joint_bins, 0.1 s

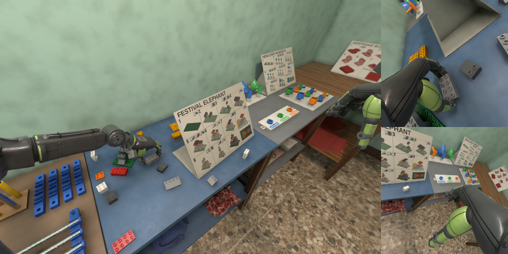R joints 92 67 -56 114 -101 96 -138, 451 -308 356, -1 0 -100, 100 1 -1, 96, tips 15 -12 123, 21 106 124, 4 106 125, -13 107 122, -28 104 102. L joints 79 59 -104 92 89 -30 -10, 522 269 27, 1 0 -100, -77 64 0, 58, tips 15 -10 125, 24 -83 126, 6 -83 125, -10 -40 63, -21 -39 57. Torso joints 398. Base. Camera 106 14 596, 75 13 -65, 17 -99 0

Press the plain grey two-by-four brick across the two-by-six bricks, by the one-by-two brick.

128 128 128 128 128 128 128 255 128 128 128 128 128 128 128 128 128 128 128 128 128 128 128 133 132 130 133 125 122 136 114 128 130 128 128 127 128 128 126 128 128 128 127 128 128 128 128 128 128 128
